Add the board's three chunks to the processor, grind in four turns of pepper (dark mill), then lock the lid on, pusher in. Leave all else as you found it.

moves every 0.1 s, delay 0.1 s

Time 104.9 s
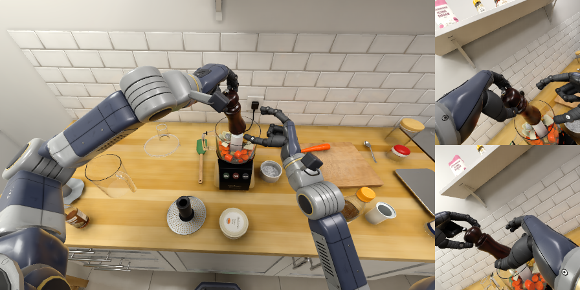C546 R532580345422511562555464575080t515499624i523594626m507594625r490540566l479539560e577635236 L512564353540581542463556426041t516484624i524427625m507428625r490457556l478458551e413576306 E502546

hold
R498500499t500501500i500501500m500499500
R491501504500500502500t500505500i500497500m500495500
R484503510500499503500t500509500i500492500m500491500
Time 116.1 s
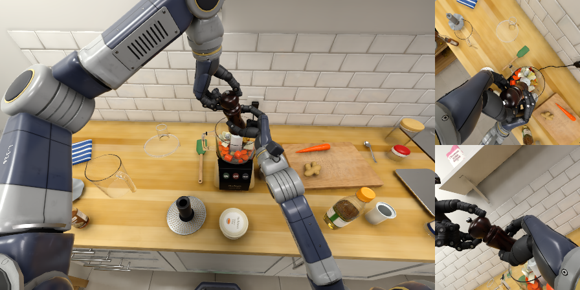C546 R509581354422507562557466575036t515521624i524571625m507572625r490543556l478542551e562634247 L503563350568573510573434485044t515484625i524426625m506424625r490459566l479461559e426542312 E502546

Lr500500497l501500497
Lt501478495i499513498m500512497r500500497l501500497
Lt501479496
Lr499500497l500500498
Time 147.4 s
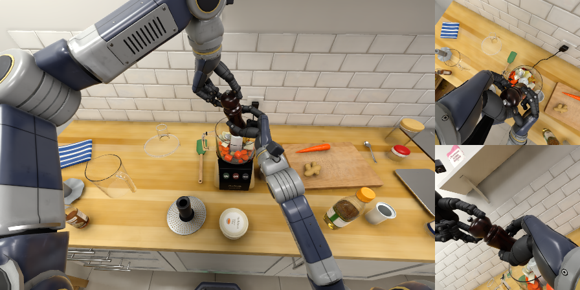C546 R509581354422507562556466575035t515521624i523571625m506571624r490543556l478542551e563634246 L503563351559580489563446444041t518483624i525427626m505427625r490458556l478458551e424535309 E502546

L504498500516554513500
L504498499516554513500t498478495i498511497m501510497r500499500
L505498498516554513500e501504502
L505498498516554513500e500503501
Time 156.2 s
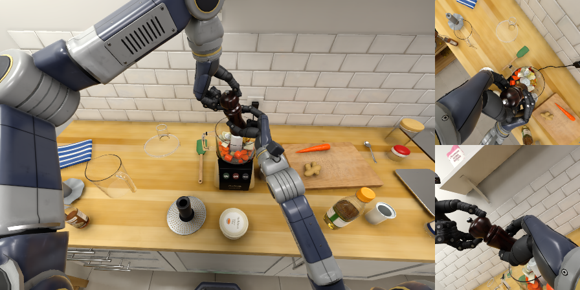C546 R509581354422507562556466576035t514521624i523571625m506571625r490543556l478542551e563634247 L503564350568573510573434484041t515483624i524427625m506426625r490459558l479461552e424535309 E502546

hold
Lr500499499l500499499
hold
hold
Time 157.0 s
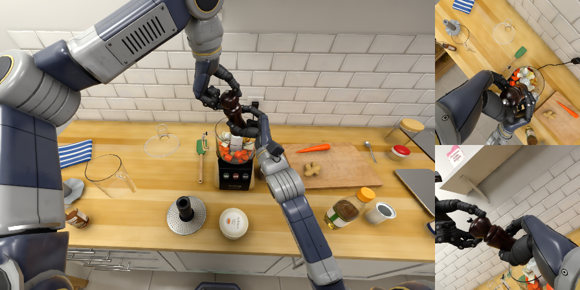C546 R509581354422507562556466575035t515521624i523571625m506571625r490543556l478542551e563634247 L503564350567574504572436474041t516483624i524426625m506426625r490457556l478459551e424536309 E502546

L502498502514548511500
L503498501515553512500e500500500
L504498501515554513500
L505497500516554513500e501501501
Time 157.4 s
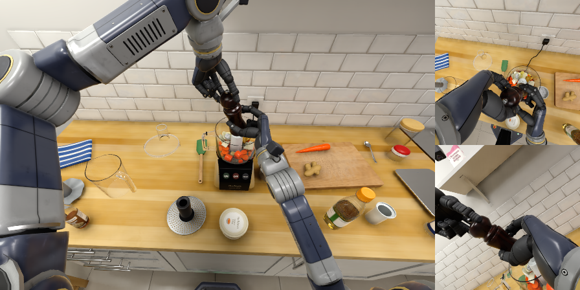C546 R509581354422507562556466575035t515521624i523571625m506571625r490543556l478542551e563634247 L503563351546586478542457420041t517483624i524426625m506426625r490457556l478459551e424535309 E502546

L505498499516554513500e500503501
L504499497516554513500e500505502
L504499496515554513500t498478495m500511497l500499500e501508503
L504499496515554512500e502507503
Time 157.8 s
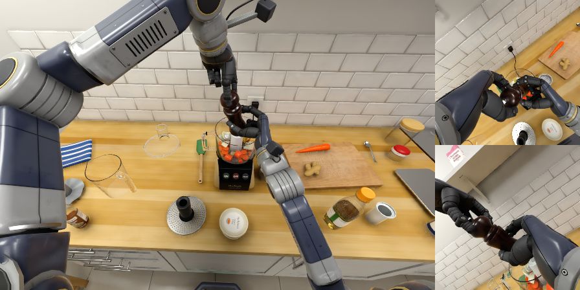C546 R509581354422507562556466575035t515521624i523571625m506571625r490543556l478542551e562634247 L504563351508597477473480406041t517483624i523426625m506427626r490457556l478459551e424536310 E502546

L503499495515554512500e501508503
L502499494515554513500e502508503
L502500493515554513500e503508503
L501501493515554513500e503509503
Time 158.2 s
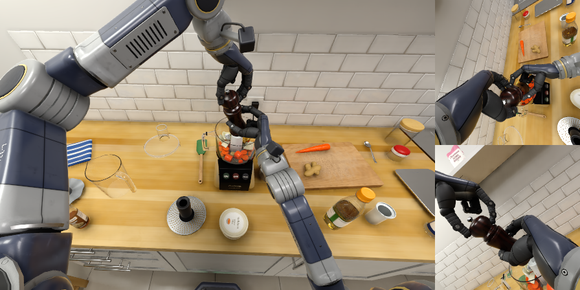C546 R509581354422507562556466575035t515521624i523571625m506571625r490543556l478542551e562634246 L504563350480598505414485450041t516483624i523426625m506426626r490457556l478458551e425539311 E502546

L500501493515554513500e503508503
R500499499 L498501494515554513500e503508503
L497502495515554513500e503507503
L496502495515554513500e502506502
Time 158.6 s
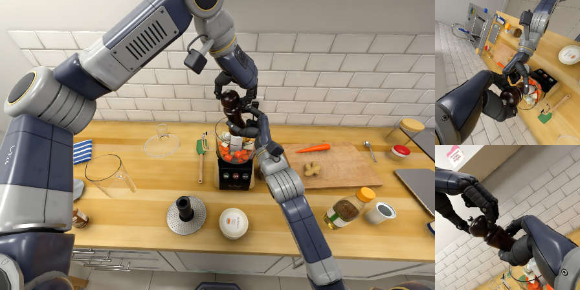C546 R509581354422507562556466575035t515521624i523571625m506571625r490543556l478542551e562634247 L504563349483588544407471522041t516483624i523426625m506426626r490457556l478458551e426542312 E502546

L495501496515554513500e504503502
L494501497515554514500e503503501
L494501498515554514500e503502501
L494501500515554514500e503501501
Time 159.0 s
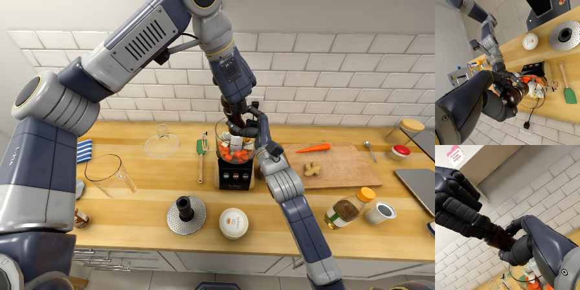C546 R509581354422507562556466575035t515521624i523571625m506571625r490543556l478542551e562634247 L504563349513575565457445572041t516483624i523426625m506426626r490457556l478458551e426544313 E502546

L495501501515552513500e501499500
L496500501513542510500t497478495e501498500
L497499501510530508500e499498499
L498499500506516504500
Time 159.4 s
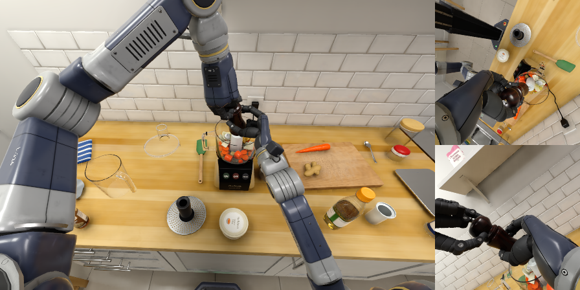C546 R509581354422507562556466575035t514521624i523571625m506571625r490543556l478542551e562634247 L503564349546567558518429568041t515483624i523426625m506426626r490457556l478458551e427545313 E502546

L499499500502505502500
hold
L500499499501500500500
hold
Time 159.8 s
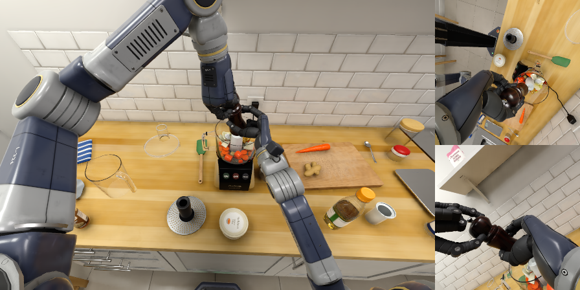C546 R509581354422507562556466575035t514521624i523571625m506571625r490543556l478542551e562634247 L503564349549568555526428565041t515483624i523426625m505426626r490457556l478458551e427544313 E502546

hold
hold
hold
hold
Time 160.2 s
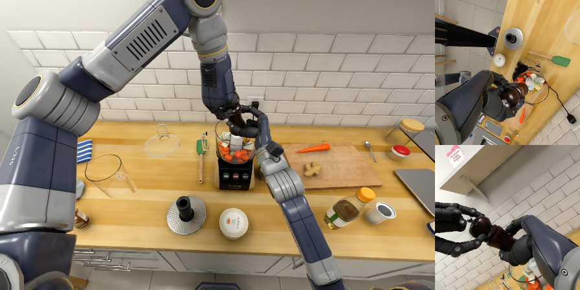C546 R509581354422507562556466575035t514521624i523571625m506571625r490543556l478542551e563634247 L503564349550567555526428565041t515483624i523426625m505426626r490457556l478458551e427544313 E502546

hold
hold
hold
hold
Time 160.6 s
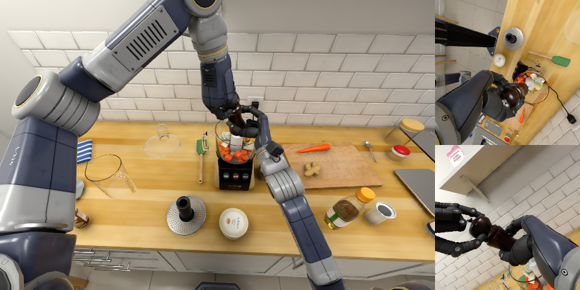C546 R509581354422507562556466575035t514522624i523571625m506571625r490543556l478542551e562634247 L503564349550567555526428565041t514483624i523426625m505426626r490457556l478458551e427544313 E502546

hold
Lt500482497i499509499m501510497
Lt500493499i500504499m500504499
Lt500501500i500499500m500499500
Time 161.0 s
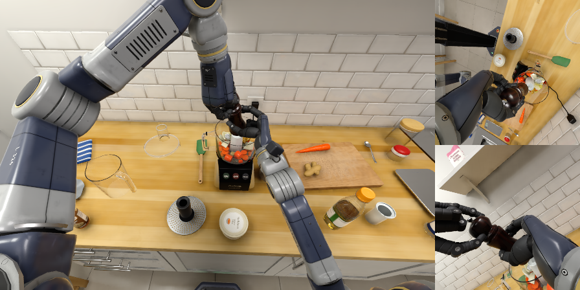C546 R509581354422507562556466575035t514521624i523571625m506571625r490543556l478542551e563634247 L503564349550567555526428565042t515483624i524426625m506426626r490457556l478458551e427544313 E502546

Lt499502500i500498500m500498500
Lt499503500i500497500m500497500
Lt500503500i500496500m500496500
Lt500508500i500491500m500490500r500501502l500501501
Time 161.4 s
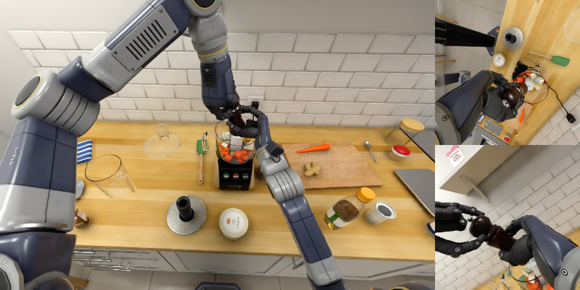C546 R509581354422507562556466576035t515521624i523571625m506571625r490543556l478542551e563634246 L503564349550567555526428564048t514486624i524423625m506423626r490457556l478458551e427544312 E502546

Lt500506500r500502506l501502505
Lm501495500r500501505l501501503
Lt501501500i500498500r500501503l501501505
L500500498500499500500r500502503l501501504
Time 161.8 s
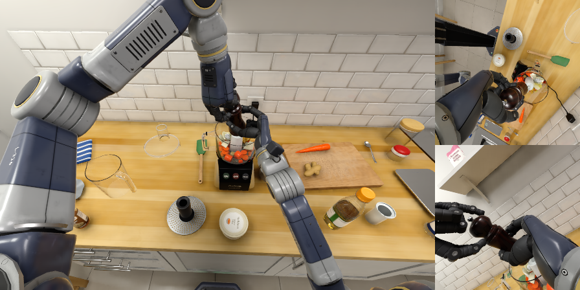C546 R509581354421507562556466576035t515521624i523571625m506571625r490543556l478542551e563634247 L503564349550567555526428564062t514492624i524415625m506414626r490459561l478460555e426544312 E502546

L501500498497493499500r500502503
L501499498492485498500r500501503l500501502
L502498497487475496500l500500502
L504498497482468495500r500499501l500500501e511500502
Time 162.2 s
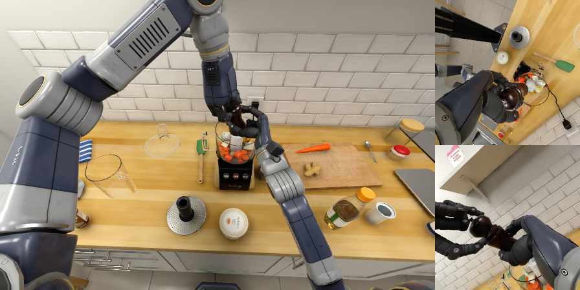C546 R518583356421507561556466576035t515521624i523571625m506571625r490543556l478542551e571635248 L512565351542571557513433573063t515492624i524414625m506414626r490461564l479461559e437546315 E502546

L503498498480465493500r500499501e506500501
L503497499480464491500r500499501
L502498499481464490500
L501498499481465488500
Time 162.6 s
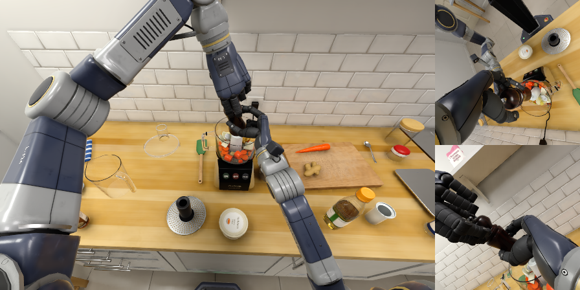C546 R509581354421507562556466576035t515521624i523571625m506571625r490543556l478542551e562634247 L504563349521584550464459584063t515492624i524414625m506414626r490460566l479461559e430545313 E502546

L500498500481465487500e485513499
L500498500482465486500
L500499500483465484500
L499499500484465483500e472521494
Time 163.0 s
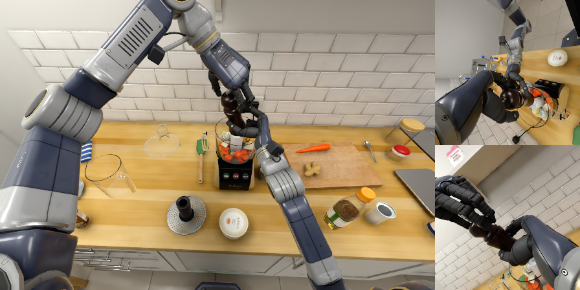C546 R509581354421507562556466576035t515521624i523571625m506571625r490543556l478542551e563634247 L504563349516592535420491559063t515492624i524414625m507414626r490460566l479461559e425551313 E502546

L499499500485464482500
L499499500486464482500
L498499499488464481500e469518485
L498499499490464481500
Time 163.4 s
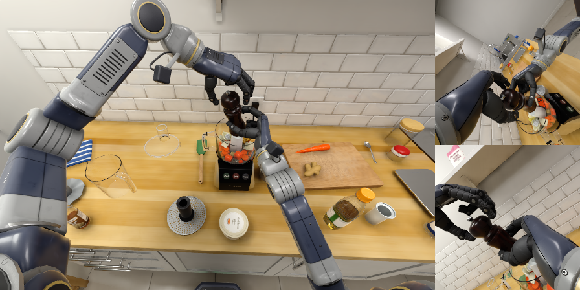C546 R518583356421507561556466576035t515521624i523571625m506571625r490543556l478542551e571635248 L513565351525594525403524507063t515492624i524414625m507414626r490460566l479461559e421562311 E502546

L498500498491464482500
L499501498492465482500
L500502497494465483500e493519494
L501501496495464483500e508526503
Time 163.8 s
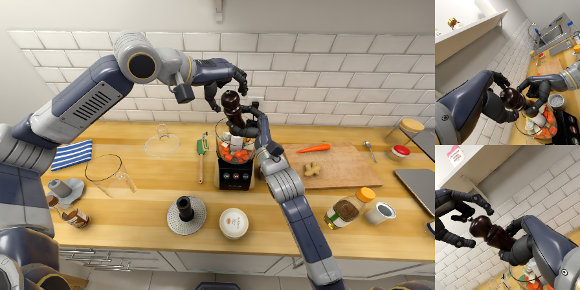C546 R518582356421507561556466576035t515521624i523571625m506571625r490543556l478542551e572635248 L512565351535589530423545454063t515492624i524414625m507414626r490460566l479461559e408565304 E502546

L501499498496468485500e514518507
L501498498498475489500t500498500i500502500m500502500
L501500498499485494500t500490500i500510500m500510500
L500500499t500488500i500512500m500512500
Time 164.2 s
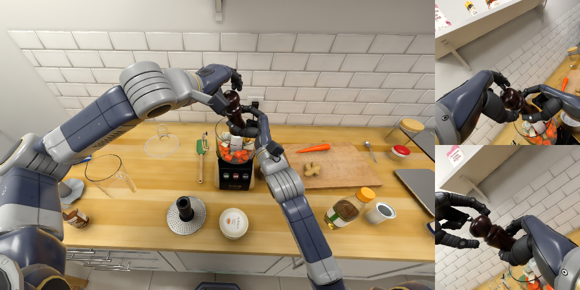C546 R518583356421507561556466576035t515521624i523571625m506571625r490543556l478542551e572635249 L513564351537583541459555427060t515491624i524416625m507415626r490460566l479461559e412573306 E502546

Lt500489500i500512500m500513500
Lt500491500i500505500m500502500
Lt500496499i500502499m500503498
Lt501487497i499505498m500506497r500500497l500500498
